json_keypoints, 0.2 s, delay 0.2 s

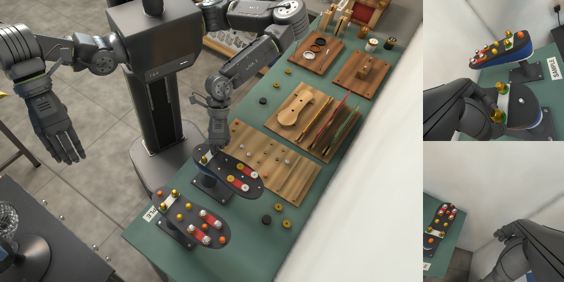R 434 -368 476, 0 0 -100, 100 0 0, 81, tips 13 -10 103, 18 89 104, 3 90 105, -11 90 102, -24 88 86. L 459 -26 197, -2 1 -100, -86 50 2, 13, tips 13 -22 105, 14 -57 106, 5 -37 55, -9 -35 49, -18 -34 44. Base. Camera 891 -315 1015, -47 30 -83, 52 85 2
{"right": {"points": [433.9, -368.1, 596.1, 383.3, -367.9, 476.2, 483.9, -367.9, 476.0], "thumb": [12.5, -10.4, 103.3], "index": [17.8, 89.0, 104.3], "middle": [3.3, 89.6, 105.3], "ring": [-10.5, 89.9, 102.2], "little": [-23.7, 87.8, 85.8]}, "left": {"points": [461.3, -27.0, 317.2, 445.0, -17.5, 197.6, 473.3, -34.0, 196.9], "thumb": [12.7, -21.6, 104.8], "index": [13.7, -57.0, 105.6], "middle": [5.2, -37.0, 54.6], "ring": [-8.5, -34.5, 48.6], "little": [-18.3, -34.2, 44.1]}, "base": [0.0, 0.0, 0.000]}

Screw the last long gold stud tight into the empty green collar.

{"right": {"points": [433.8, -369.0, 595.9, 383.2, -368.8, 476.0, 483.8, -368.8, 475.8]}, "left": {"points": [460.9, -27.2, 318.8, 447.1, -34.8, 198.8, 474.6, -19.0, 198.8], "thumb": [12.3, -23.8, 104.7], "index": [12.6, -55.3, 105.7], "middle": [5.2, -36.8, 62.2], "ring": [-8.4, -34.3, 54.8], "little": [-17.5, -32.4, 49.1]}, "base": [0.1, 0.0, 0.000]}
